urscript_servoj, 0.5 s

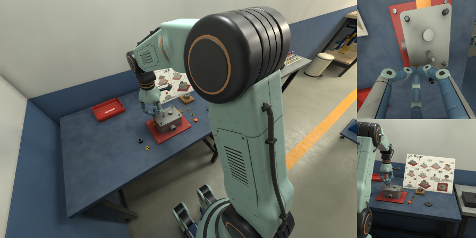R joints -4 14 92 -2 65 -136, 474 29 99, -3 -2 -100, -78 62 1, 1, tips 0 -9 143, 8 4 144, -8 4 144. Torso joints 157. Camera 47 168 554, 55 -36 -76, -55 -84 0
servoj([-0.0729, 0.2491, 1.6018, -0.0394, 1.1261, -2.3774])
rq_move(253)
set_thumb([0.000, -0.009, 0.143])
set_index([0.008, 0.004, 0.144])
set_middle([-0.008, 0.004, 0.144])
set_torso([0.157])

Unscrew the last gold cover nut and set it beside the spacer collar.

servoj([-0.0781, 0.2437, 1.5658, -0.0496, 1.1802, -1.2205])
rq_move(216)
set_thumb([0.000, -0.018, 0.146])
set_index([0.015, 0.009, 0.147])
set_middle([-0.017, 0.010, 0.147])
